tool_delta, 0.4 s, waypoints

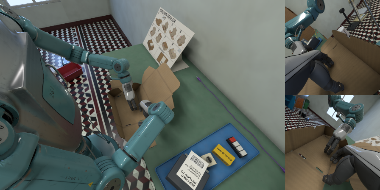R -6 635 354, -11 99 2, -35 -6 94, 50, tips 15 14 124, 22 80 126, 4 79 125. L -80 649 439, 8 100 3, -35 0 94, 67, tips 15 -6 125, 21 -88 125, 4 -87 125. Base. Camera 1467, -2 79 61, 100 2 0

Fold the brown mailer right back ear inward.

R513486497490489501501t500500500i499499500m500502500 L502502511502501500485t500492500i500507501m500503500 B500500500
